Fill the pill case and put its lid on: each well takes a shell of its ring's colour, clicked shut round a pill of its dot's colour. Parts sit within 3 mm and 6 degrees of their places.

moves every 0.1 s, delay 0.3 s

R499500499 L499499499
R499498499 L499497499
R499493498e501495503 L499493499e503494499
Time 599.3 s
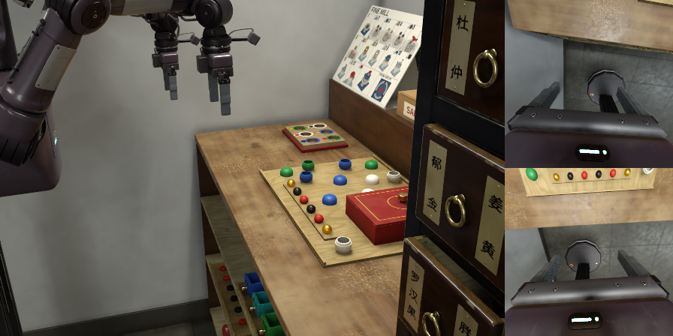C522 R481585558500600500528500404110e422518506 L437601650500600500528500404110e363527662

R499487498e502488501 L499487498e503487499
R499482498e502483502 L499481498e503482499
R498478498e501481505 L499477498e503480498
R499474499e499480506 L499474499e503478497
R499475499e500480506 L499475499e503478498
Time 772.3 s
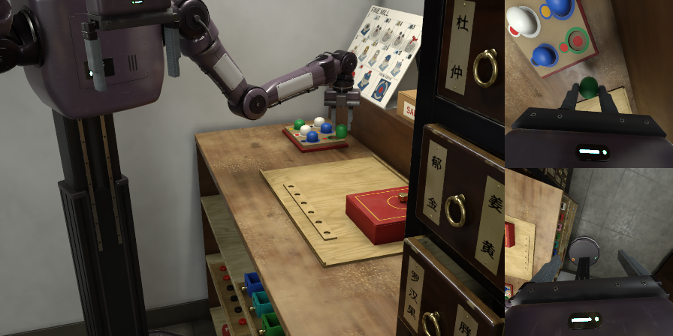C522 R459543451500600500421500438110e389476486 L570639669500600500598500479037e495598619

L496499516501493500500
L497499508501496500500
L498498503
L498499501
hold
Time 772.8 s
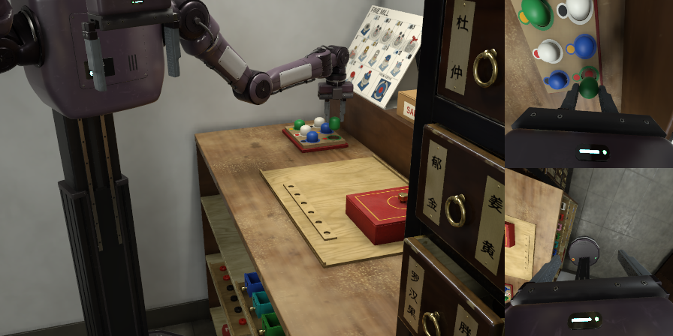C522 R459543451500600500421500438110e389476486 L567639688500600500600500504037e498590629

L499499501
hold
hold
hold
hold
hold
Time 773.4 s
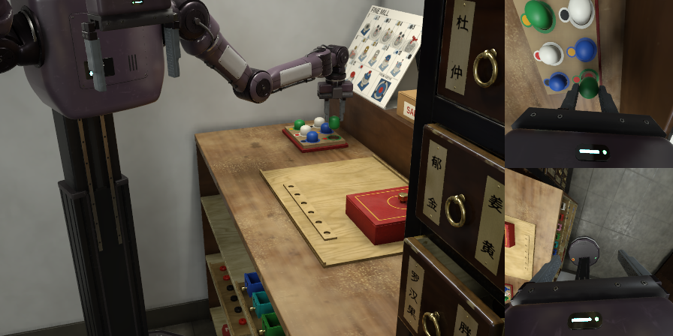C522 R459543451500600500421500438110e389476486 L567639689500600500600500505037e499590630

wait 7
L498507499
L498514499
L498517499
L499516500
L498514499
L498509500
L498505500
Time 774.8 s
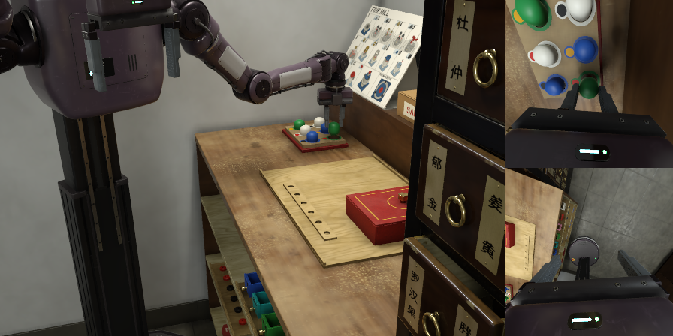C522 R459543451500600500421500438110e389476486 L567644689500600500600500505037e498590629

L499502500500500499509
L499501500
hold
hold
hold
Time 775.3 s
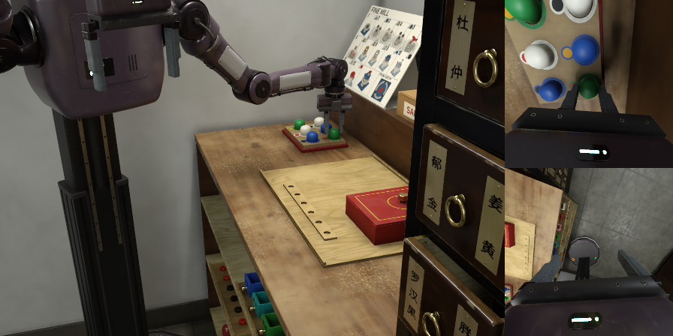C522 R459543451500600500421500438110e389476486 L567649688500600500600500505037e498591629

hold
L498497500
L498491499
L499484498
L501482490
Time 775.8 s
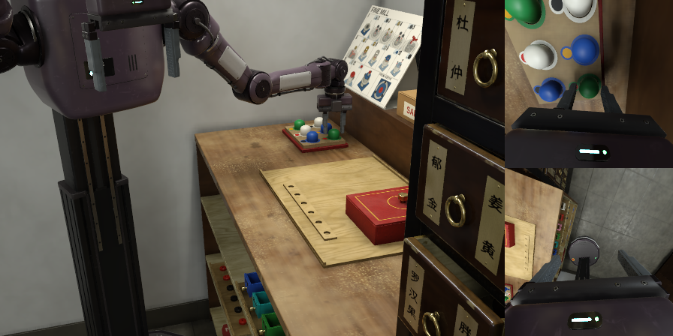C522 R459543451500600500421500438110e389476486 L567649688500600500600500505046e498591629

L502485480499500500494
L504490466
L507494455
L508497449
L508497448500500500500
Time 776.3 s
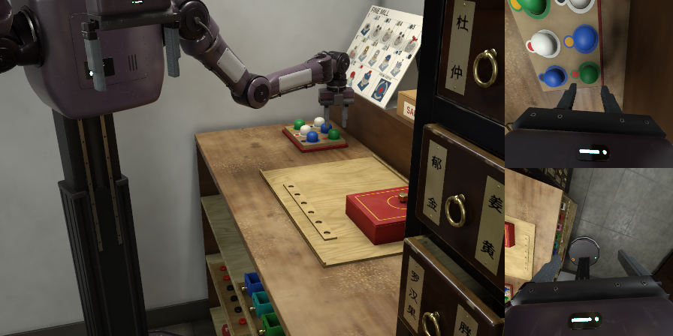C522 R459543451500600500421500438110e389476486 L568642682500600500600500505046e497593626

L508497448
L508496449e497508478
L508496449e498507478
L508497448
L508497448
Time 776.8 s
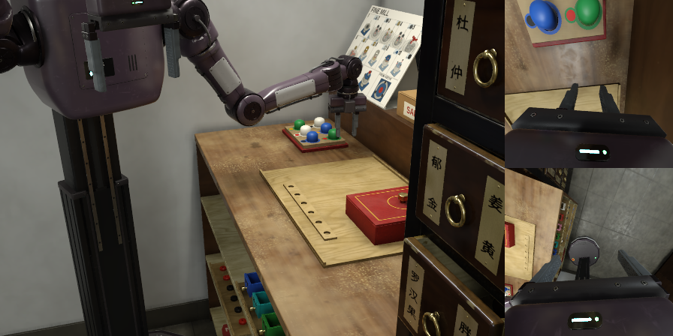C522 R459543451500600500421500438110e389476486 L572640653500600500600500505040e493601614

L508496448
L508496448
L508496449
L508496449
L507496448
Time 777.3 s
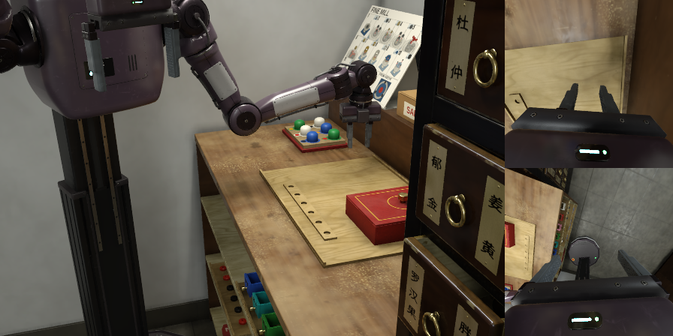C522 R459543451500600500421500438110e389476486 L577639624500600500600500505040e491604604

L507497448
L508497448
L508496449
L508495449
L508496448
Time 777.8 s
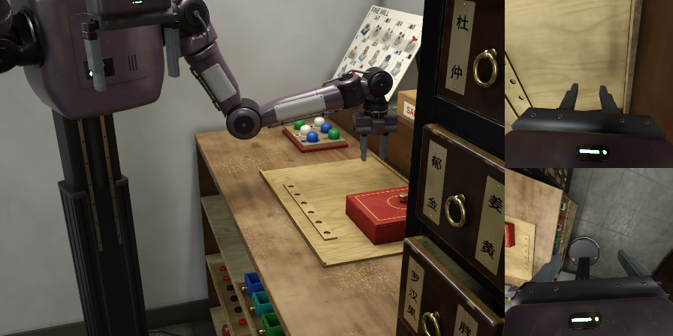C522 R459543451500600500421500438110e389476486 L581638595500600500600500505040e493604596

L508496448
L508496449
L507497451
L506498458
L505498466
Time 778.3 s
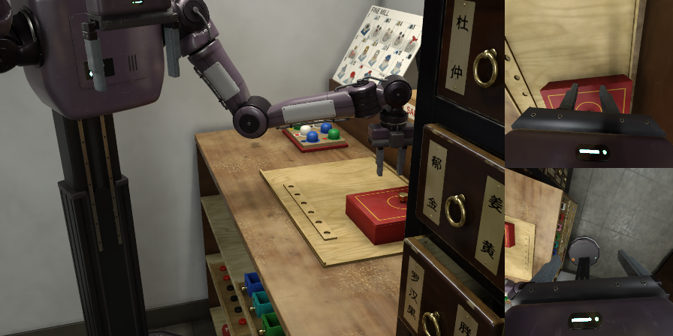C522 R459543451500600500421500438110e389476486 L586636565500600500600500506040e499600587

L502498479
L500498489
L499499495
L499499497
hold
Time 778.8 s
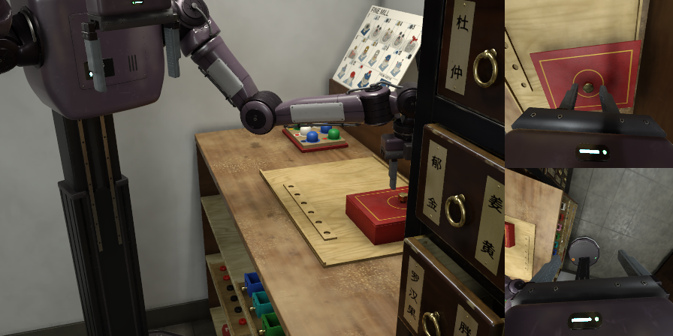C522 R459543451500600500421500438110e389476486 L589636547500600500600500506040e504594578

hold
hold
hold
hold
hold
L498505501
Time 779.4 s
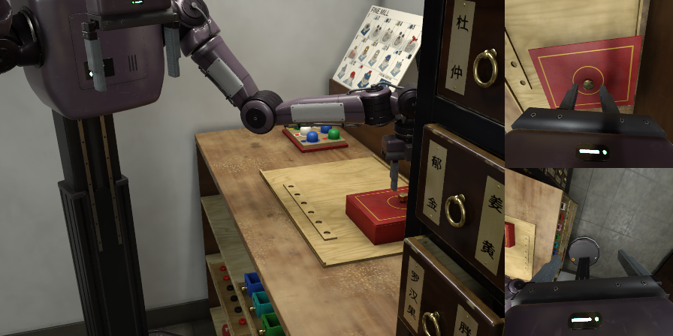C522 R459543451500600500421500438110e389476486 L589636546500600500600500505040e505594577

L497512501500500501500
L497515501
L498514500
L498511500
L498506500
hold
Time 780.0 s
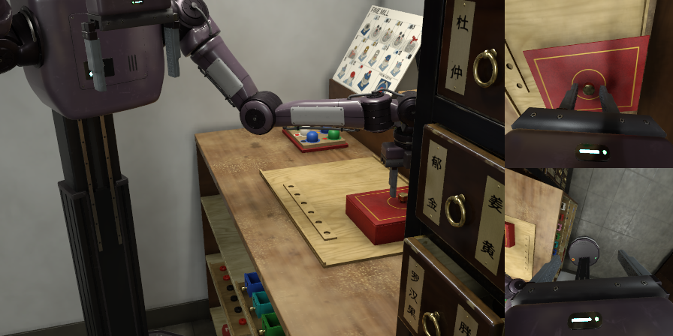C522 R459543451500600500421500438110e389476486 L589641546499600500600501506040e504594577

hold
L499498500500500499473
hold
hold
hold
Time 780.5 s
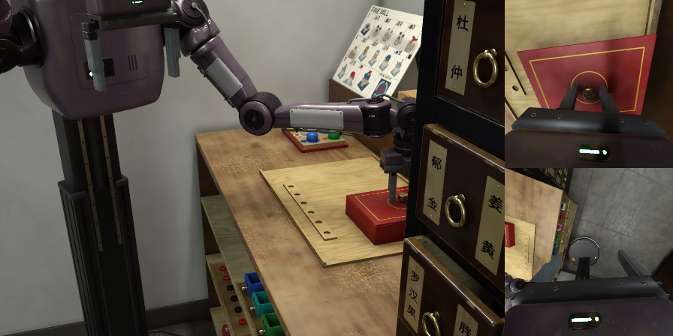C522 R459543451500600500421500438110e389476486 L589644546499600500600501505040e504595577

hold
hold
L498498501
L498491502
L497484504500499500500
L492483515500497500500
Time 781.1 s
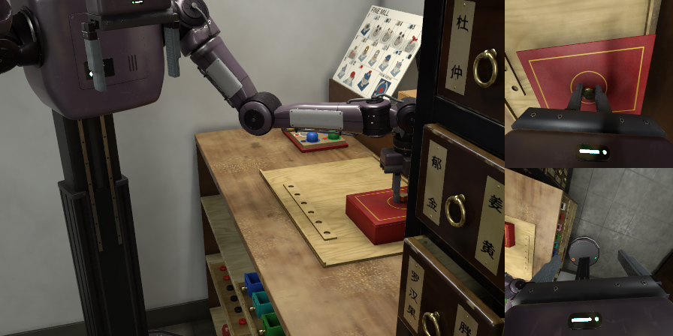C522 R459543451500600500421500438110e389476486 L589644546500600500600500505023e504595577

L487486527500494500500
L483489539500490500500
L481491547501487500500
L480493550501486500500e482513522
L480494550500485500500
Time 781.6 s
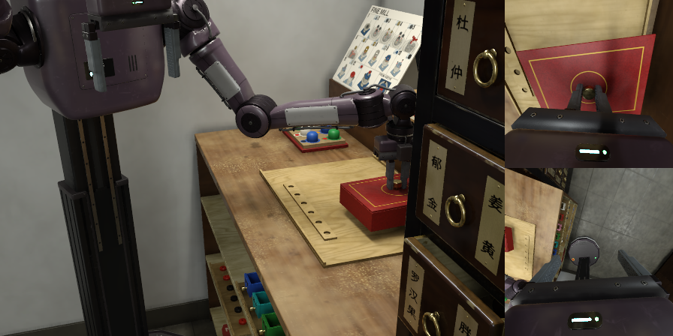C522 R459543451500600500421500438110e389476486 L586637554500600500599500512023e501598581

L479494550500485501500
L480493550500485501500
L481493551500485500500
L481493551501485500500
L482493551501485500500
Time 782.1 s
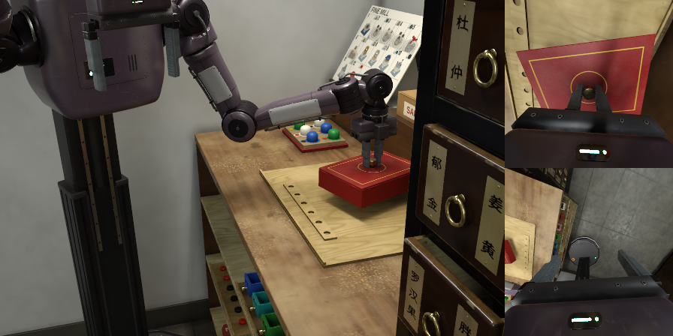C522 R459543451500600500421500438110e389476486 L576635580500600500593500537023e491605594

L484493551500485500500
L485494551500485500500e494501511
L485493552501485500500e496501501
L485493551501486500500e500501491
L484494550500486500500e502500498
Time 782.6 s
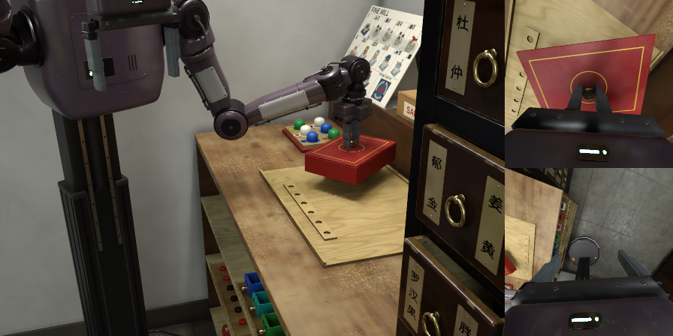C522 R459543451500600500421500438110e389476486 L567631611500600500577500564023e483607605

L485496551500485500500e501498513
L487494553501485500500e504495517
L488494551501486500500e509494511
L488497548500486500500e509494512
L489498549500486500500e508492519
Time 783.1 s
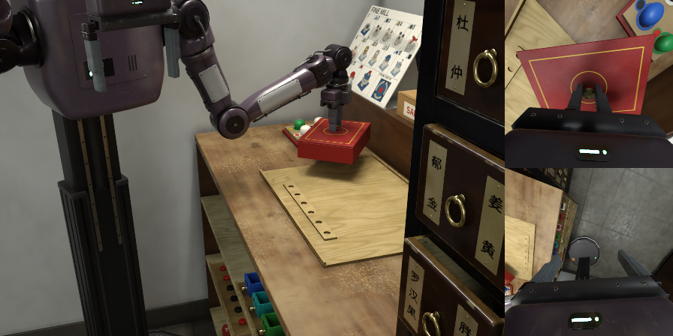C522 R459543451500600500421500438110e389476486 L561629637500600500558500582023e482608607

L490498551501486500500
L490498553501486500500
L490498554500485500500
L491498553500485500500
L491498551501485499500
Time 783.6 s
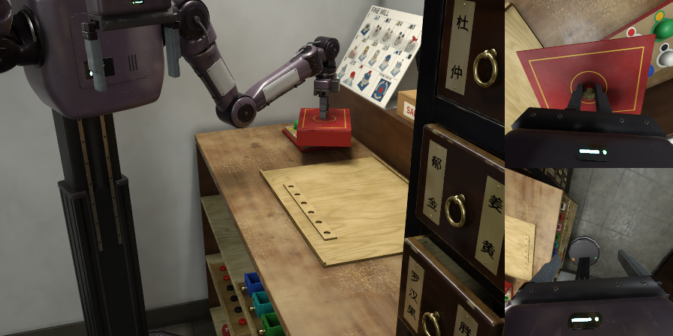C522 R459543451500600500421500438110e389476486 L555628669499600500531500595023e487603616

L492498545501486500500
L493499537501487500500
L495499525501491500500
L497499513501495500500
L498499506
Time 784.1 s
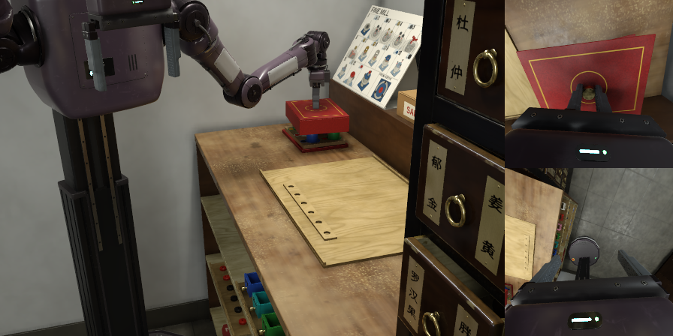C522 R459543451500600500421500438110e389476486 L552628694499600499505501600023e491594631

L498499503500499500500
L498499502
hold
L499498501
hold
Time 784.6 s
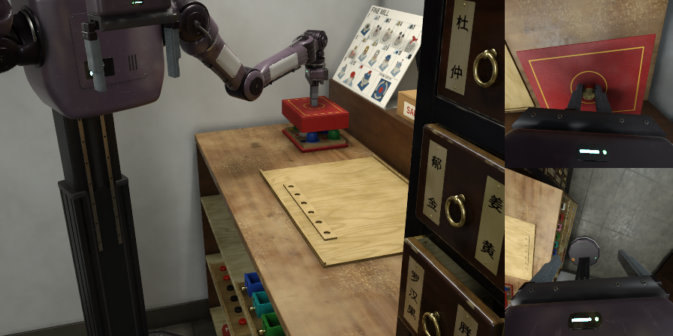C522 R459543451500600500421500438110e389476486 L551628702499600500495500600023e493590635

hold
hold
L498507500501500499500
L497514500
L497517500
L499516500
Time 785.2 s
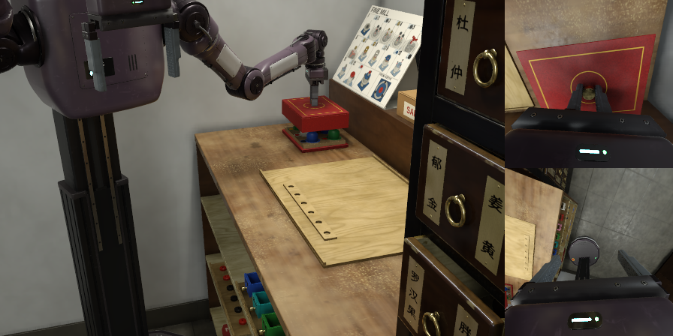C522 R459543451500600500421500438110e389476486 L551628703499600500495500600023e493589636

L499514500
L498510500
L498508500
L498506500
L499505500
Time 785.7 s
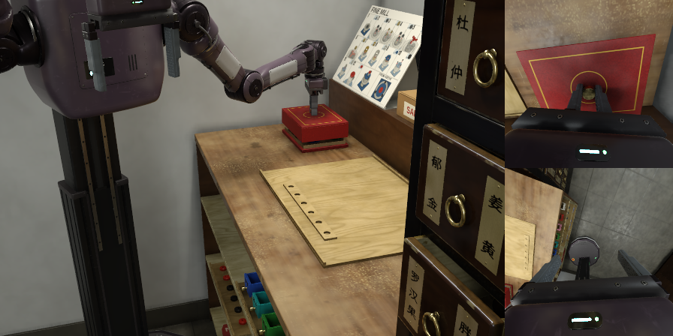C522 R459543451500600500421500438110e389476486 L551637703500600501495499600023e492591634

L499505500
hold
hold
L498498500
hold
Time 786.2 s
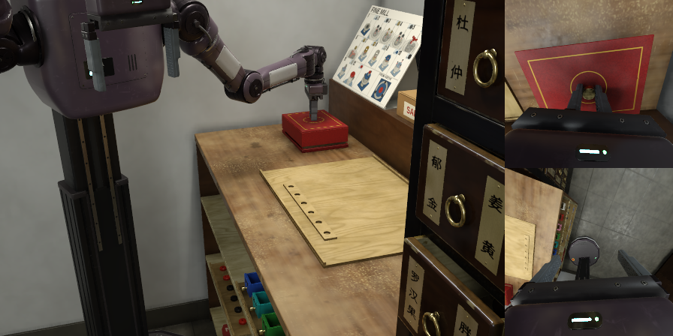C522 R459543451500600500421500438110e389476486 L551641703500600500495500600023e492591634

hold
L499500500
L499502500
L499502500
L498503500500500500521
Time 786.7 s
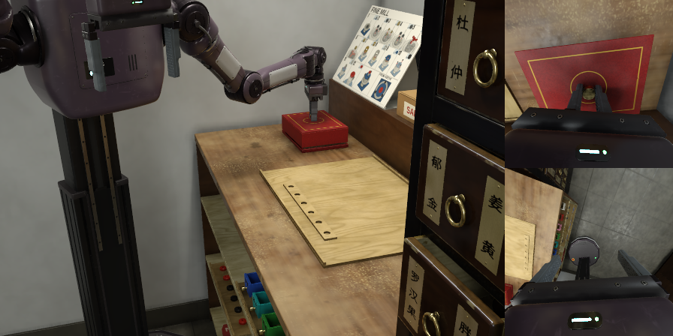C522 R459543451500600500421500438110e389476486 L551641703500600501495499600023e492592634

hold
hold
hold
hold
hold
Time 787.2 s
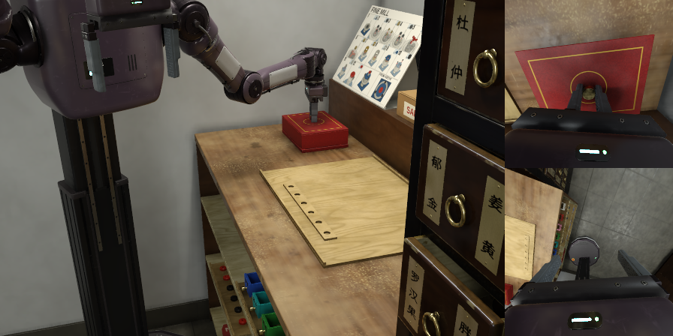C522 R459543451500600500421500438110e389476486 L551642702500600501495499600023e492592633

L499497499
L499491499
L498484499
L494480497
L488481494
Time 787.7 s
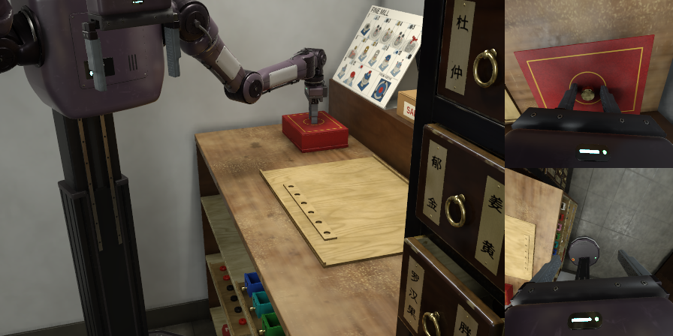C522 R459543451500600500421500438110e389476486 L551643703500600501495499600044e492592634

L477487487
L467495480
L460500475e473526474
L456501472499500500500e472524471
L455502472e471521471
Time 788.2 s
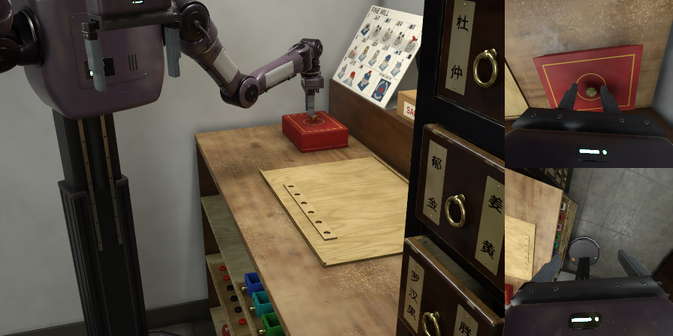C522 R459543451500600500421500438110e389476486 L546634700500600501495499600044e488595631

L456502472
L457502473
L458502475
L464502478
L471501482
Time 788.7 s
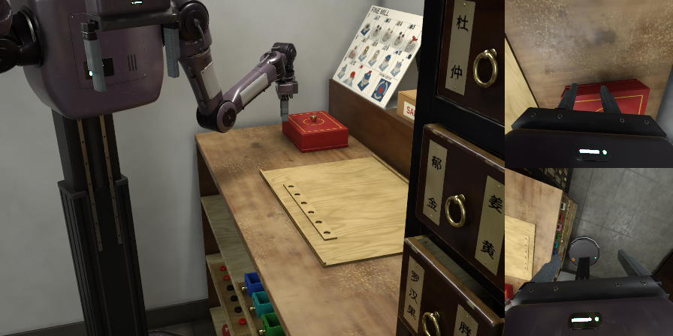C522 R459543451500600500421500438110e390476486 L525635687501600501495499600044e471608616

L480501488
L488501493
L494500498
L497500500
hold
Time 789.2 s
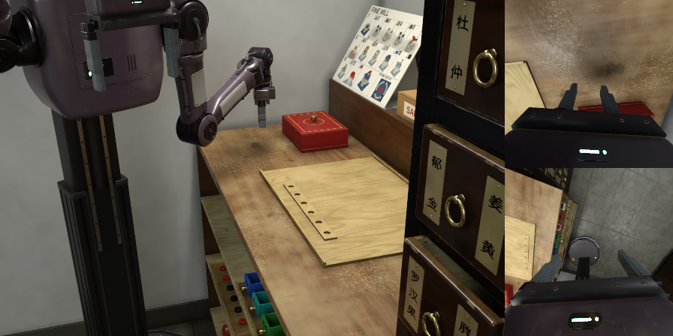C522 R459543451500600500421500438110e390476486 L506635675500600501495499600044e460612603

hold
hold
hold
hold
hold
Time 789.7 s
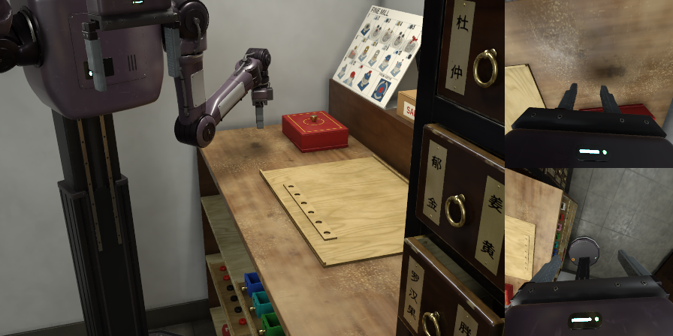C522 R459543451500600500421500438110e390476486 L504636674500600500495500600044e459612602

hold
hold
hold
hold
hold
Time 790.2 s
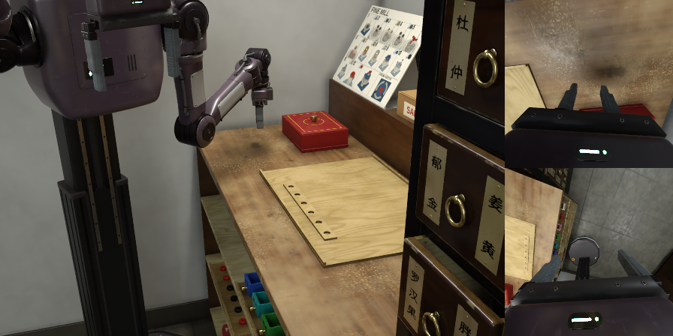C522 R459543451500600500421500438110e390476486 L504636674500600500495500600044e459612602

done
